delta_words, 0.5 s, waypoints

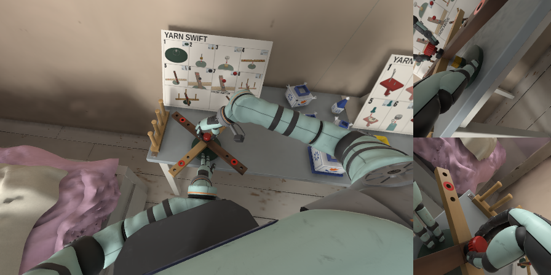R 24 575 331, 1 100 -1, -99 1 16, 22, tips 13 23 104, 18 58 105, 4 59 105. L 6 672 206, -14 99 5, -12 3 -99, 26, tips 47 -87 63, 23 -121 81, 4 -129 85. Base. Camera 671, 3 87 50, 100 -4 0

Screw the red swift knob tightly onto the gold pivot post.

R left 2 away 1 tipaway 1 cw 56 close 15t501518494i499489497m500492498 L left 1 down 5 near 1 tipnear 2 close 15t500500500i499499499m502513512 B500500500
